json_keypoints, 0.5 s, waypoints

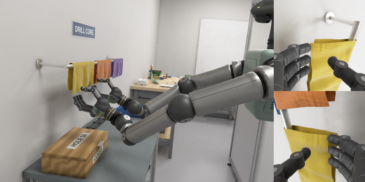R 862 -100 331, 88 9 46, 46 4 -89, 30, tips 0 -25 145, 23 23 147, 0 23 147, -23 22 146. L 849 112 316, 89 -3 45, -45 3 89, 29, tips 0 24 145, 23 -23 146, 0 -23 147, -23 -23 146. Base. Camera 378 1094 534, 21 -96 -17, -97 -23 7
{"right": {"points": [755.3, -110.8, 276.0, 850.2, -101.4, 353.0, 872.8, -99.3, 308.8], "thumb": [0.0, -24.5, 144.6], "index": [23.0, 22.9, 146.7], "middle": [0.0, 22.9, 146.8], "ring": [-23.0, 22.5, 146.3]}, "left": {"points": [741.8, 115.7, 261.6, 837.5, 112.2, 338.0, 859.9, 110.9, 294.0], "thumb": [0.0, 24.2, 144.9], "index": [23.0, -23.1, 146.3], "middle": [0.0, -22.9, 147.1], "ring": [-23.0, -22.9, 146.2]}, "base": [0.0, 0.0, 0.000]}

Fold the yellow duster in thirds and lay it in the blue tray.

{"right": {"points": [768.6, -111.8, 272.4, 863.5, -102.4, 349.4, 886.2, -100.4, 305.0], "thumb": [0.0, -24.2, 145.3], "index": [23.0, 22.5, 146.8], "middle": [0.0, 23.2, 146.8], "ring": [-23.0, 22.8, 146.4]}, "left": {"points": [762.7, 115.0, 266.7, 858.5, 111.8, 343.0, 880.8, 110.4, 298.9], "thumb": [0.0, 24.5, 145.0], "index": [23.0, -23.7, 146.3], "middle": [0.0, -22.8, 147.2], "ring": [-23.0, -23.5, 146.2]}}
